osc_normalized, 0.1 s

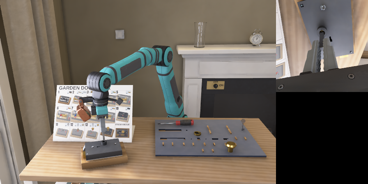R 760 -386 144, 0 0 -100, 95 30 0, 7. Camera 1788 -126 681, -94 -9 -33, -8 100 -3

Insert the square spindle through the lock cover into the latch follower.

[-0.004, 0.002, -0.011, 0.000, 0.000, 0.000, 0.99]
